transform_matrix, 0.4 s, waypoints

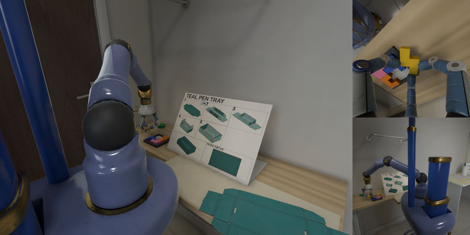R 388 484 55, 0 0 -100, 85 53 0, 31, tips 0 -31 133, 20 12 132, -14 8 131. Base. Camera -40 -386 439, 55 77 -32, 80 -59 -3
matrix: -0.525 0.851 0.002 0.388 0.851 0.525 0.004 0.484 0.003 0.004 -1.000 0.055; gripper: 0.031; thumb: 0.000 -0.031 0.133; index: 0.020 0.012 0.132; middle: -0.014 0.008 0.131
base: 0.000 0.000 0.000

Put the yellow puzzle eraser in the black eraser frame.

matrix: -0.937 0.349 0.005 0.421 0.349 0.937 0.001 0.455 -0.004 0.002 -1.000 0.051; gripper: 0.016; thumb: 0.000 -0.026 0.131; index: 0.014 0.007 0.128; middle: -0.009 0.005 0.129
